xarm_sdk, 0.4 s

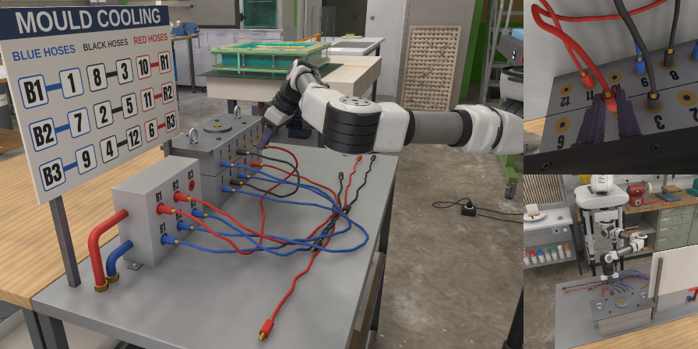R 838 -121 128, 49 -1 -87, 4 100 1, 15. Base. Camera 424 891 489, 35 -85 -38, -93 -38 -2
arm.set_servo_cartesian([837.5, -121.1, 128.5, 179.5, 29.6, 177.7])
arm.set_gripper_position(114)
base.move(0.0, 0.0, 0.0)

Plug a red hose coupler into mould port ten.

arm.set_servo_cartesian([852.8, -116.8, 54.0, 179.2, 29.5, 179.4])
arm.set_gripper_position(3)
base.move(0.2, 0.0, 0.0)
